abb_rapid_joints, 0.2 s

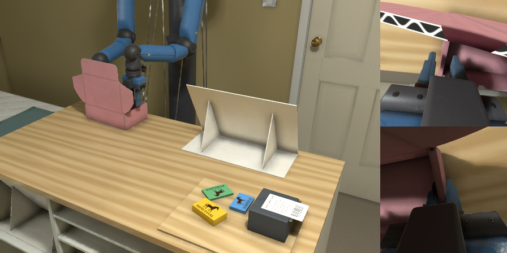R joints -16 -1 90 -5 -75 18, 473 -122 39, 26 -1 -97, -2 -100 0, 13. L joints -14 6 96 0 -101 12, 470 116 111, 2 0 -100, -4 -100 0, 30. Torso joints 797. Base. Camera 1669 1103 737, -78 -45 -44, -51 86 0
T_ROB_R: MoveAbsJ [-16.0,-1.1,90.2,-4.6,-74.8,17.9], vmax, fine, tool0;
T_ROB_R: g_MoveTo 13.1;
T_ROB_L: MoveAbsJ [-14.5,6.3,95.8,-0.3,-100.7,12.2], vmax, fine, tool0;
T_ROB_L: g_MoveTo 29.7;
Set_torso [796.9];
Set_base [0.0,0.0,0.0];

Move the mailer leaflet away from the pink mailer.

T_ROB_R: MoveAbsJ [-16.4,-2.2,91.7,-4.6,-75.4,16.4], vmax, fine, tool0;
T_ROB_R: g_MoveTo 0.0;
T_ROB_L: MoveAbsJ [-15.2,4.7,99.6,-0.3,-104.1,14.9], vmax, fine, tool0;
